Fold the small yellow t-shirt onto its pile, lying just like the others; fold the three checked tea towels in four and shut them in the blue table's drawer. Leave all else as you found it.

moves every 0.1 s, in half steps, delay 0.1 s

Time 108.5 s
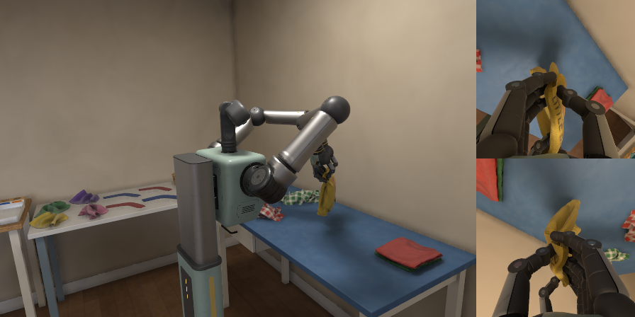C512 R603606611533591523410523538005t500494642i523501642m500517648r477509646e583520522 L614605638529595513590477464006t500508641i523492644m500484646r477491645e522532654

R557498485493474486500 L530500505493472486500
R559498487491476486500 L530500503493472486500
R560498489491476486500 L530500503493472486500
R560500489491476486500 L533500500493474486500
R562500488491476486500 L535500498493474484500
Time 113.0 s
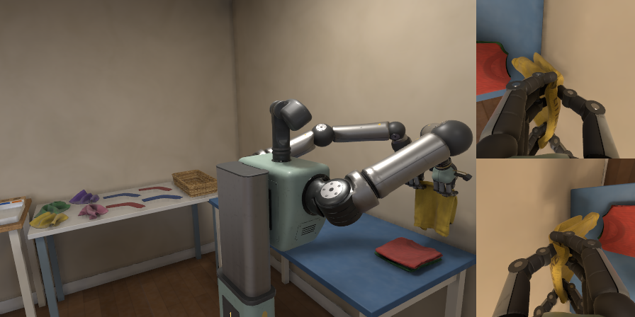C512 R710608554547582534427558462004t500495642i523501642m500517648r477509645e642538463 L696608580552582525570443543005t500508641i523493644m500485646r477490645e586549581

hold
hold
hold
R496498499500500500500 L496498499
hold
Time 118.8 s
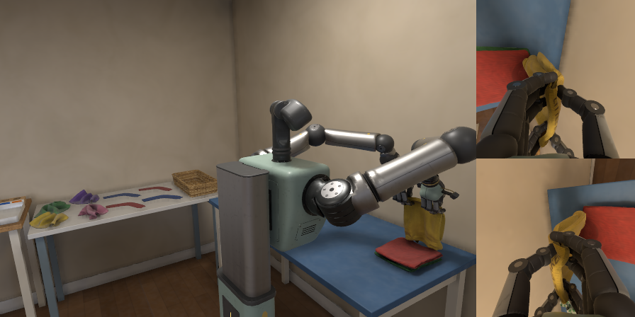C512 R692625547544584532425554461004t500495642i523501642m500517648r477509645e644542454 L678625572549584523572446544005t500507642i523494644m500485647r477490646e582551596

R463526481497502503500e509520490 L460528485497500503500
R463530481e512530484 L460530485
R465532482e510528484 L463532483
R468532480500502502500 L465532484499502504500
R465532482499502504500 L462532485
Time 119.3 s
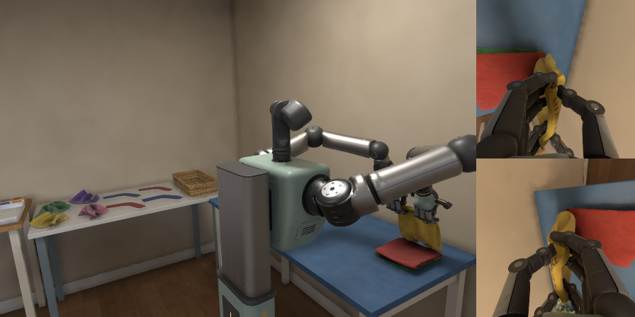C512 R684633542543585531424552461004t500495641i523501642m500517648r477509645e646548449 L670633567548585522573448545005t500507642i523494644m500484647r477490646e581554599

R465532482497500503500 L462532487499500504500
R467532484 L464534487
R467532482500502502500 L464534485500500502500
R467532482499502504500 L462532485e501508502
R465532482 L462532485499502504500
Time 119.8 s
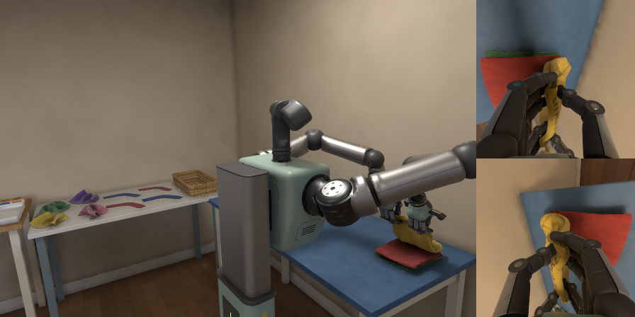C512 R676642537540586530423550460004t500495641i523501642m500517648r477509645e647551447 L661642563546586521573449545005t500507642i523494644m500484647r477490646e582557600

R467532482 L464532485
R467532482 L464534485
R469534484498500501500 L466534486500500502500
R469534484e505510503 L464534485
R469534482500502502500e504512499 L466534488500500502500
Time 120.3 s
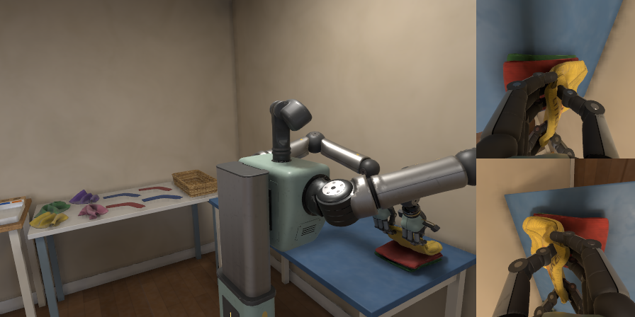C512 R668651533539587529423549459004t500495641i523501642m500517648r477509645e648555446 L654651558545587520574451546005t500507642i523494644m500484647r477490646e583561600

R467534482500502502500e507528496 L466534488
R469534484e510540494 L466534488500502502500
R473530485498500501500e509536498 L470532489499502504500
R477526486e506524501 L473528492
R483518492500502502500e503514503 L479520495500500502500r500511495
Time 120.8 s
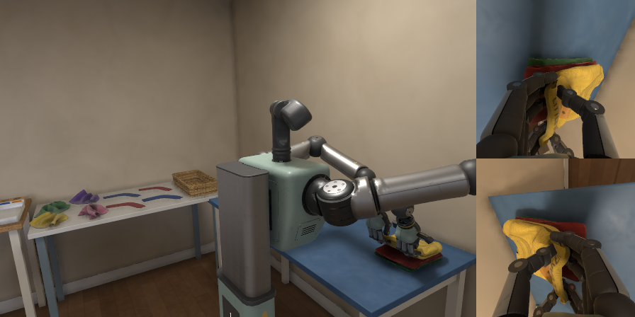C512 R661659529538588529422547459004t500495641i523501642m500517648r477509645e650562444 L647660555544588519575452546005t500507642i523494644m500484647r477490646e584565600

R489512495e502508500 L484512498
hold
R496500499
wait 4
R496500499 L493500503
R492502498 L489502502
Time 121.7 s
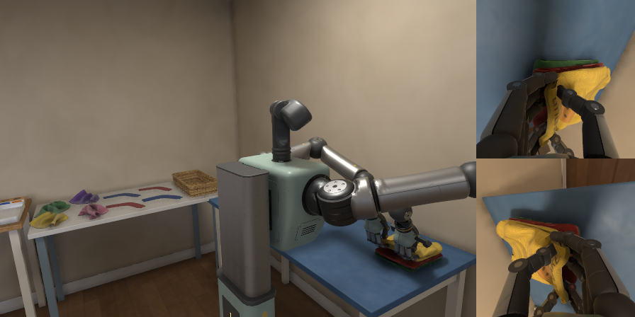C512 R660661528538588529422547459004t500495641i523501642m500517648r477509645e650563444 L645661554544588519575453546005t500507642i523494644m500484647r477490646e585566599

R488504497 L485504501
R484506496 L482506500
R482506498 L479508501
R482508498 L479508501
R486506497 L483506502
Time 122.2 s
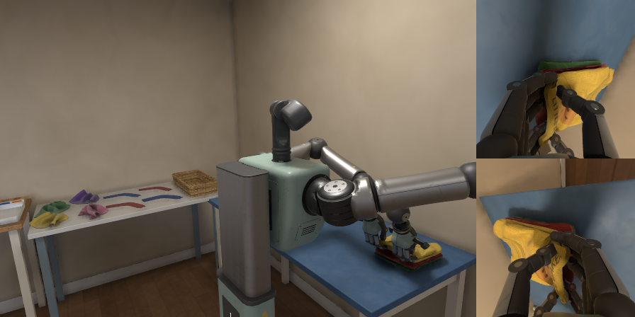C512 R657663528538588529422547459004t500495641i523501642m500517648r477509645e650564445 L643663553544588519575453546005t500507642i523494644m500484647r477490646e585567600

R490504498 L487504501
hold
hold
L493500503
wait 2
R496498499t500513493i500500501m500483494r500491497 L493500503t500485493i500505498r500510496e501496496
